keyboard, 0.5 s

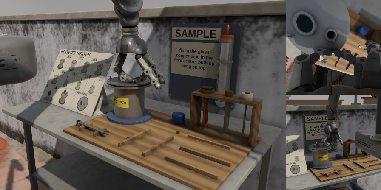R -34 204 961, 6 99 10, 94 -2 -34, 5, tips 0 -16 159, 30 104 172, 0 12 160, -30 107 171. Base. Camera 385, 0 26 97, 100 0 0

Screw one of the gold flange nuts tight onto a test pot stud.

> a2 f1 s2 i2 e59 j6 x5 thumb 0 1 0 index 0 -6 3 ring 0 -3 1
